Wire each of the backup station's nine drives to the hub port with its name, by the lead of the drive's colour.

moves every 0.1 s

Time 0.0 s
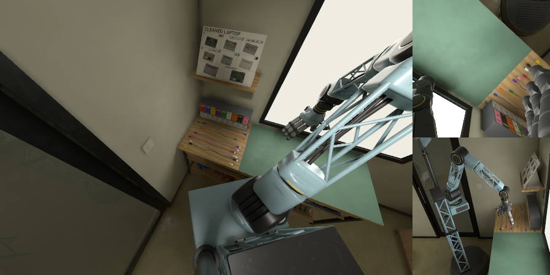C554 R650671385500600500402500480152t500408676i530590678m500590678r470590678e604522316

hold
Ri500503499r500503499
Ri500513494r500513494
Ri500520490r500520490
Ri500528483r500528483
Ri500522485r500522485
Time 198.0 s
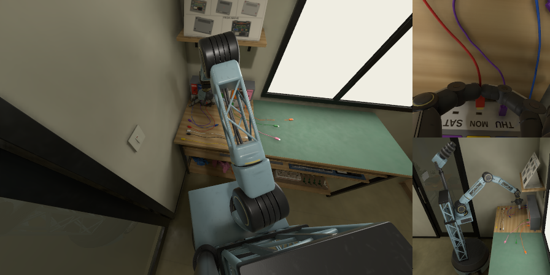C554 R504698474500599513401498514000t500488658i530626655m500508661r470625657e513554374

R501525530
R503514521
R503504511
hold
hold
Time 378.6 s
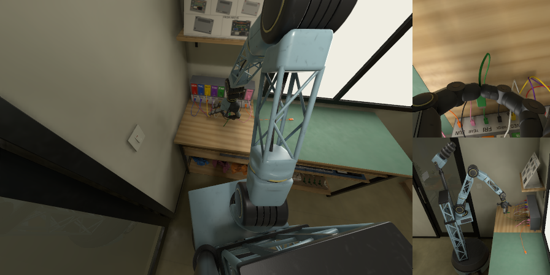C554 R541675423503599513407498538000t500487658i530626655m500507661r470626656e547517338

R473494561501484500500e497519531
R479495564502486500500
R482497566502488500500
R488501565502490499500
R493506565502493499500
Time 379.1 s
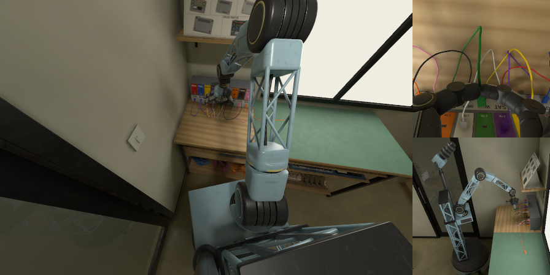C554 R532674456502599515401499516000t500487658i530626655m500507661r470626656e546529356

R499513560501496500500
R505517553
R508515538
R505510524
R502504511502500500500
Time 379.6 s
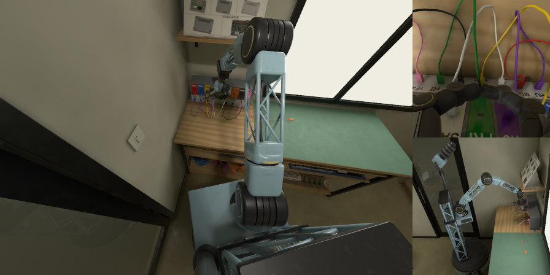C554 R534680476501599515401499514000t500487658i530626655m500507661r470626656e547545372

hold
hold
hold
hold
hold
R502497505501500500500
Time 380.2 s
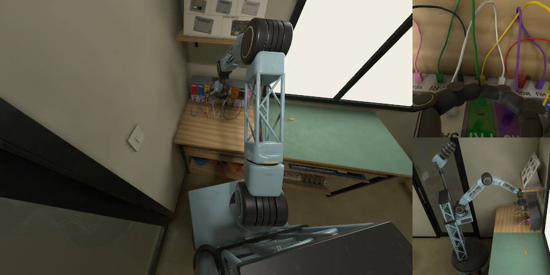C554 R534681477501599516401499514000t500487658i530626655m500507661r470626656e547545372

R502495510501500501500
R502497511
R502502508
R501504505
R501503504
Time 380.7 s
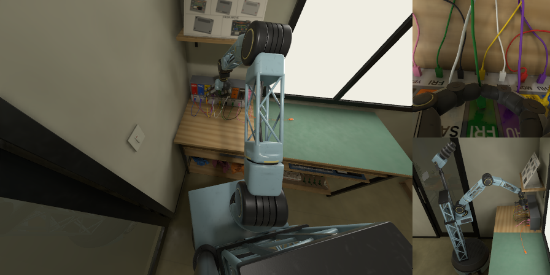C554 R535680481500599517401498514000t500487658i530626655m500507661r470626656e548547374

R501501503
R501500503
R500499503
R500499503
R498499504
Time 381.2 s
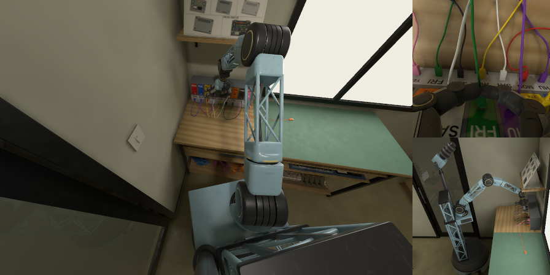C554 R535681482500599517401498514000t500487658i530626655m500507661r470626656e549548375

R497499504
R496498504
R496498505
hold
hold
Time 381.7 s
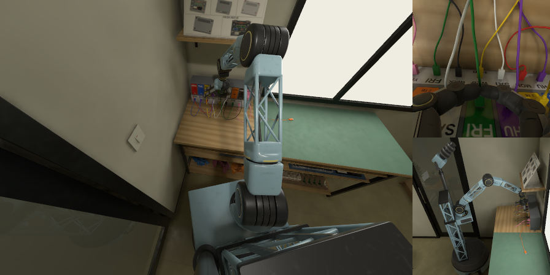C554 R534680483500599517401498514000t500487658i530626655m500507661r470626656e548549375

hold
hold
R500499505
R500499508
R500499509
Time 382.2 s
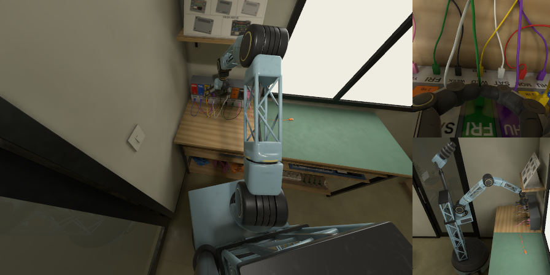C554 R534680484500599517401498514000t500487658i530626655m500507661r470626656e548549376

R500500509
R501499510
R502499511
R502499511
R502499510
R501499506
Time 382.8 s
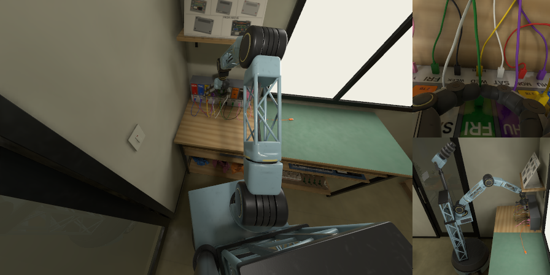C554 R534680485500599517401498515000t500487658i530626655m500508661r470626656e548550377

R501500501
R501500500
hold
hold
R501500501t500501500i500498502m500503499r500499501
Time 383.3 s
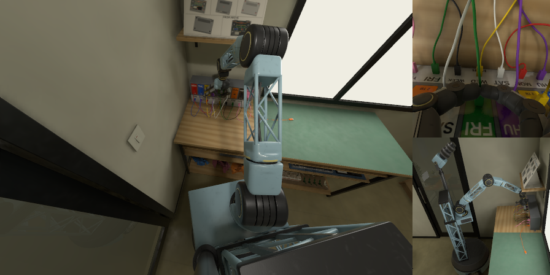C554 R533680484500599517401498514000t500487658i530626655m500508661r470626656e548549376

R500500500t500497500m500507499
Rt500493500m500512499
Rt500491499r500499501
Rt500494499m500505500
Rt500498500m500500501
